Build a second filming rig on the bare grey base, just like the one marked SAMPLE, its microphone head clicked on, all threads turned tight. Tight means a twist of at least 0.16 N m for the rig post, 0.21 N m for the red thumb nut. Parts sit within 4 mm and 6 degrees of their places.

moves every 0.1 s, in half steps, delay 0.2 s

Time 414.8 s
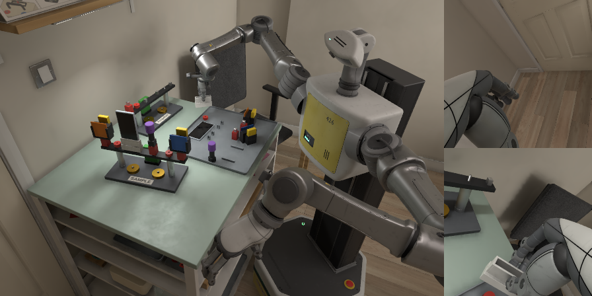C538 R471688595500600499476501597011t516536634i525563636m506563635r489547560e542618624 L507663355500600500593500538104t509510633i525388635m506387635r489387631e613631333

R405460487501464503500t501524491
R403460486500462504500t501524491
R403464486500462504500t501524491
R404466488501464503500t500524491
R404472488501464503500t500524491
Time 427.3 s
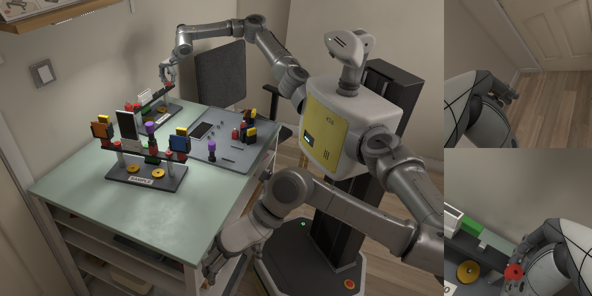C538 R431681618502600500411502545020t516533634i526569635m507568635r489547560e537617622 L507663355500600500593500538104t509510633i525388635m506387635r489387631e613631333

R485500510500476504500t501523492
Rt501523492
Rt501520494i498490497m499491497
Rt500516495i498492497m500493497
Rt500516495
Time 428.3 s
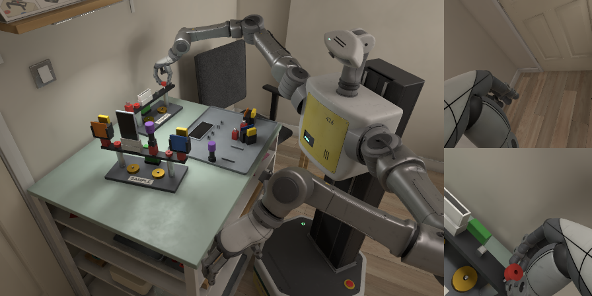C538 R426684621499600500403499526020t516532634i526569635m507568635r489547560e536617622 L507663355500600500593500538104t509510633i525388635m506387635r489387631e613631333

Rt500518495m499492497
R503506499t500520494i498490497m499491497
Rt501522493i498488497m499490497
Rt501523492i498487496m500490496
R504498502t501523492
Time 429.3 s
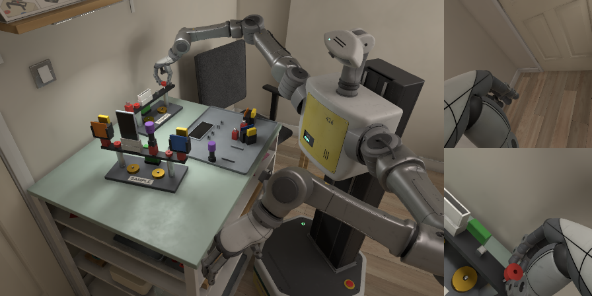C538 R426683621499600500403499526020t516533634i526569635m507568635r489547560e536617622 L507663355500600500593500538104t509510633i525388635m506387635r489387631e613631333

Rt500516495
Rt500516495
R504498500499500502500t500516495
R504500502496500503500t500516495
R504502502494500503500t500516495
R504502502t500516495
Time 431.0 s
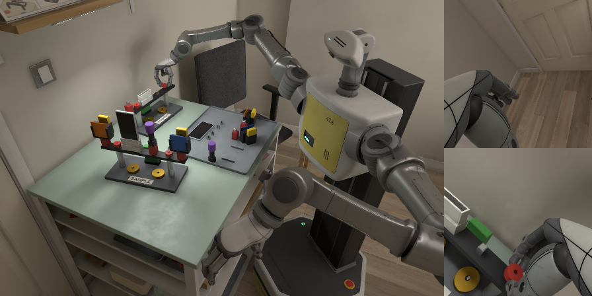C538 R426686621497600496404498527020t516533634i526569635m507568635r489547560e537618622 L507663355500600500593500538104t509510633i525388635m506387635r489387631e613631333

R500502496505500496500t503534486i497480493m499484494
R501504494505518496500t502532487i497482493m499486494
R501502494502554496500t502529489i497484495m499487495
R501498494501582498500t501524491i497487495m499490496
R501498494502600501500t500519494i498489497m500493497e438482464
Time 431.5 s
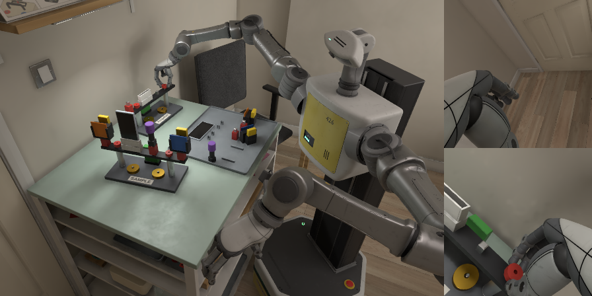C538 R426687621500600499407501536019t516533634i526568635m507567635r489547560e534617620 L507663356500600500593500538104t509510633i525388635m506387635r489387631e613631333

R498498495502610501500t500512496i499493498m500495498
R497498496503614499500t500504499i500497499m500498499
R499498497502606496500t500501500i500501500m500499500
R500498496503568499500t500501500m500501500
R502496496503516499500t500501500
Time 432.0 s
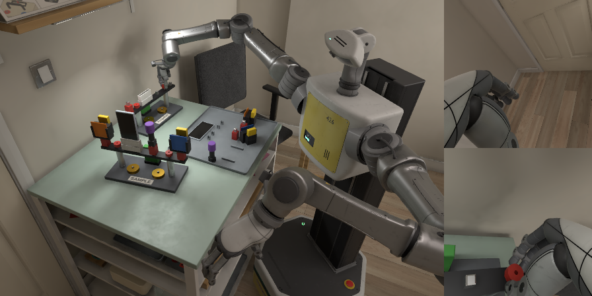C538 R426687621500600499474501597021t515531634i526569635m506568635r489547560e515614608 L507664355500600500593500538104t509510633i525388635m506387635r489387631e613631333

R505496498501456498500t500500499i500501500
R504496500500412500500t500497499i500503500m500501499
R503496499499392502500t499494500i500506500m500506500r500499503
R501498498499390502500t500498500i500499500m500500499r500497511
R504498497499396502500t500499501i500496500m501500500
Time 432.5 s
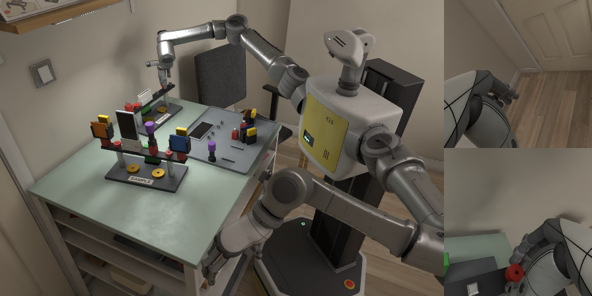C538 R426687621501600500453500588026t515529634i526572635m506571635r489547560e524615615 L507663355500600500593500538104t509510633i525388635m506387635r489387631e613631333

R503498499497404501500m501500500r500498507
R502496501499428502500t500501500i499500500m500499500
R501494503498464504500t502518495i499493498m499491497r500500499
Rt504536487i498484495m499482493r500500497
R503496499499500502500t505543479i497479492m499478490r500500497
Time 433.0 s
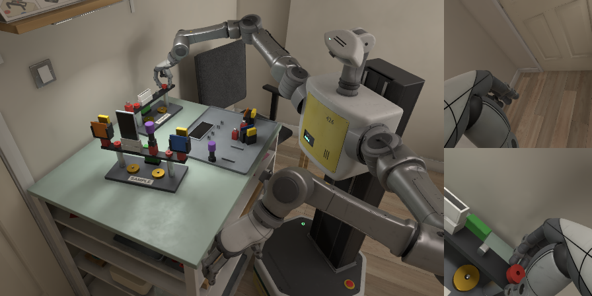C538 R426687620501600501404501527027t515528634i525570635m507572635r489543571e534617621 L507663355500600500593500538104t509510633i525388635m506387635r489387631e613631333

Rt505541480r500500497
Rt505541480i497480492m499479490r500500497
R503496499500518500500t504538482i498481493m499480491r500500497
R503498499498554499500t503534485i498483494m499482493r500500497
R503498499500582500500t502529488i497486495m499485494r500501497
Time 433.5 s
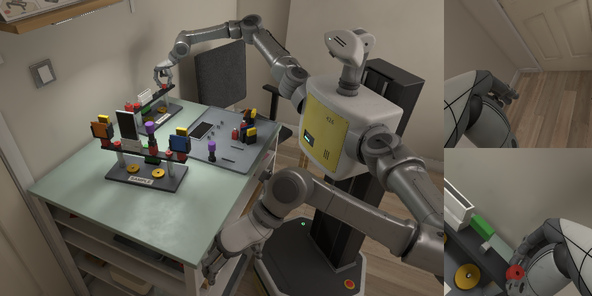C538 R426687621500600500404500527018t516534633i526567635m507569634r489543566e535617621 L507663355500600500593500538104t509510633i525388635m506387635r489387631e613631333

R501498498503600499500t502523491i497489496m500487495r500501497e440488465
R502498501503610499500t501516495i498492498m500491497
R502496501503614499500t500506499i500497499m500497499r500499501e410482435
R503498499501606498500t500501500i501500500m499500500r500499502
R504496497501566498500t500501500m500501500
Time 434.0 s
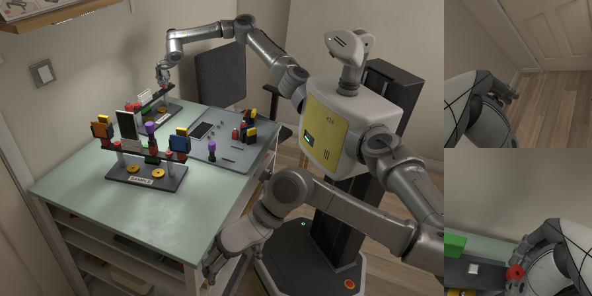C538 R426687621499600499455501589020t516533633i526567635m506569635r489544562e520614612 L507664355500600500593500538104t509510633i525388635m506387635r489387631e613631333

R505498498501516498500t500501499i500501500
R504498500501458498500t500500499i500501500m500501500
R504498500501414498500t500498500i500503500m500503500
R504498500500392500500t499495500i499505500m500506500r500500502
R504498500499388502500t499497501i498499500m501498500r500500507
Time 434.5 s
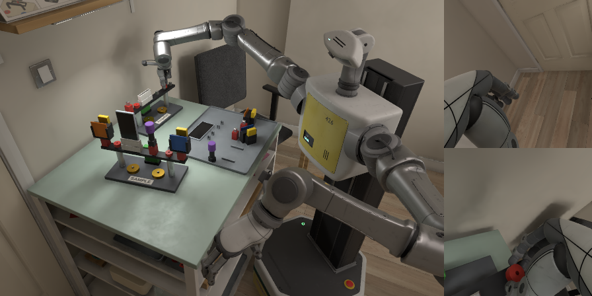C538 R426687621500600500471500596024t515531633i527569635m506572635r489543564e520614612 L507664355500600500593500538104t509510633i525388635m506387635r489387631e613631333

R504498500499396502500i499496500m501495500
R504496497499404502500
R501496498499428502500t500502500i499500500m500499500
R502496501498464504500t502519495i498493497m499492496r500500499
R503496499498490504500t504535487i498485495m499484493r500500497
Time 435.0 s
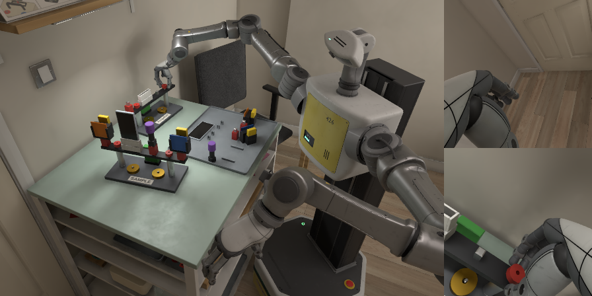C538 R426687621502600500406501535027t515527634i526569635m507571636r489543571e534617621 L507663355500600500593500538104t509510633i525388635m506387635r489387631e613631333

Rt504537483i498482493m499482491
Rt503529488i498486495m500486494r500500497
Rt503529489i497485495m500485494r500500497
R501494498500518500500t503531487i497483494m500484493r500500497
R502496496500554500500t503529488i498485495m499485494r500500497
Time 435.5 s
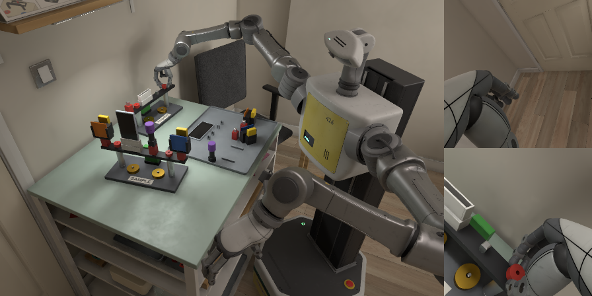C538 R426687621500600500403500526019t516533633i525568635m506569634r489543567e535618621 L507663355500600500593500538104t509510633i525388635m506387635r489387631e613631333

R503496499500582500500t502528489i498486495m499486494r500501497
R501494498501600498500t502527489r500501497e440486465
R501496498503610499500t501520494i498490497m500490496
R503494499503614499500t500507498i499496499m500497499r500499501e406482435
R503494499503606499500t500500499i500501500m500501500r500499502
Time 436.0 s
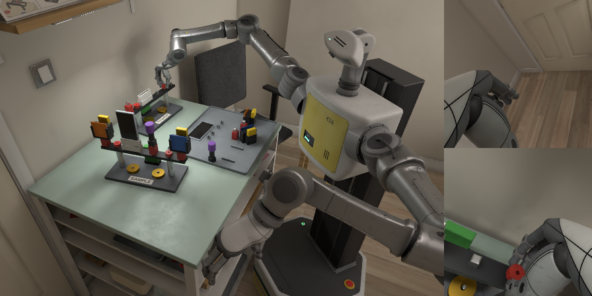C538 R426687620500600498437501578019t516533633i525567635m506569635r489544562e524615615 L507663355500600500593500538104t509510633i525388635m506387635r489387631e613631333

R504496497504568497500t500500499
R505496498503518499500i500501500
R506496501501458498500t500499500i500501500m500500499
R504496500500412500500t500498501i500503500m500502500
R504496500500392500500t499496501i500504500m500504500
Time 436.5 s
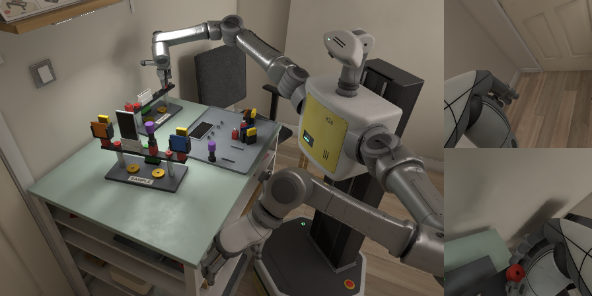C538 R426687621500600500487500599023t515531633i526570635m506571635r489543564e516614609 L507664355500600500593500538104t509510633i525388635m506387635r489387631e613631333

R504498500500390500500i500499500m501502500r500500507
R504500497500396500500i500496500m501501500
R501498498499404502500m501501500
R502496501498428504500t501508498m500497499
R503494504498464504500t503526492i498490497m500488496r500500498
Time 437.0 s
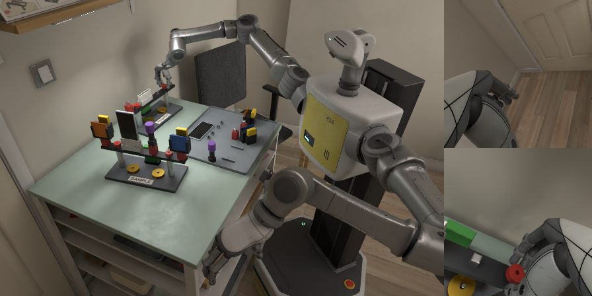C538 R426687620502600501409501541028t515527634i526569635m507574635r489543571e533617620 L507663355500600500593500538104t509510633i525388635m506387635r489387631e613631333

R504496502t505540483i497483493m499481492r500500497
R502496501499500502500t505541481i497480492m499482492r500500497
R502496501t505541480i497479492m499481492r500500497
Rt505541480r500500497
R502498501500518500500t504539481i497481492r500500497
